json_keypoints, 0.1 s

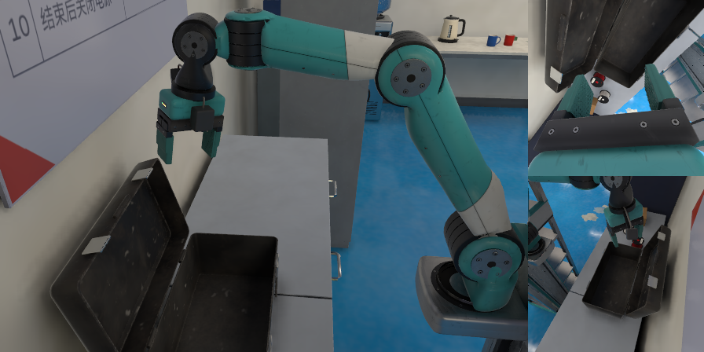R 748 -103 429, 18 2 -98, -75 -65 -14, 72. Camera 541 558 768, 10 -86 -50, -99 -11 -1
{"arm": {"points": [726.9, -105.1, 547.0, 782.4, -73.6, 435.4, 713.4, -133.0, 422.3]}}

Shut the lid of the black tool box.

{"arm": {"points": [772.0, -88.4, 522.8, 839.1, -68.3, 415.0, 756.8, -105.0, 396.2]}}
